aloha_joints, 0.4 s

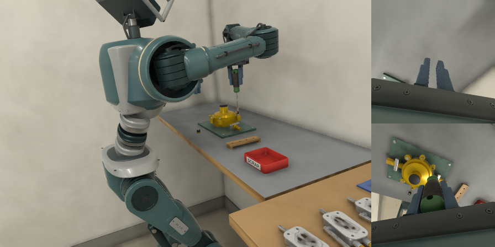R joints 97 7 -83 80 -84 100 -134, 455 29 210, -1 -2 -100, 48 -88 1, 31. L joints 92 68 -90 94 91 -92 131, 463 401 130, 0 0 -100, 96 27 0, 15. Torso joints 400. Base. Camera -234 -866 380, 41 87 -29, 88 -45 -11
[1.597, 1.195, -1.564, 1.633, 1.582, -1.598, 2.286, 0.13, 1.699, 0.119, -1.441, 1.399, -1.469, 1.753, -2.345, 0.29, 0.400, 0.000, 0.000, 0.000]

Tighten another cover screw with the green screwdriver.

[1.596, 1.194, -1.565, 1.631, 1.581, -1.597, 2.285, 0.13, 1.720, 0.125, -1.483, 1.394, -1.429, 1.714, -1.442, 0.00, 0.401, 0.000, 0.000, 0.000]
